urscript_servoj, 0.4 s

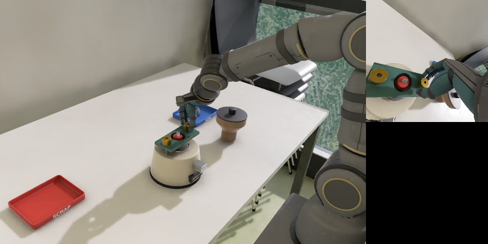R joints 1 1 0 122 -38 31 60, 470 -52 875, -1 0 -100, 84 -54 -1, 30, tips 12 18 104, 20 60 106, 6 61 106. Torso joints 422. Base. Camera 27 594 1334, 50 -71 -50, -79 -61 6
servoj([0.0226, 0.0136, 0.0040, 2.1320, -0.6634, 0.5366, 1.0528])
rq_move(159)
set_thumb([0.012, 0.018, 0.104])
set_index([0.020, 0.060, 0.106])
set_middle([0.006, 0.061, 0.106])
set_torso([0.422])
set_base([0.000, 0.000, 0.0000])

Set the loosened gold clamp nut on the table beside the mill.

servoj([-0.1012, 0.2833, 0.0322, 1.7947, -0.7069, 1.2047, 1.9322])
set_index([0.020, 0.061, 0.106])
set_middle([0.006, 0.060, 0.106])
set_base([0.000, 0.000, -0.0001])
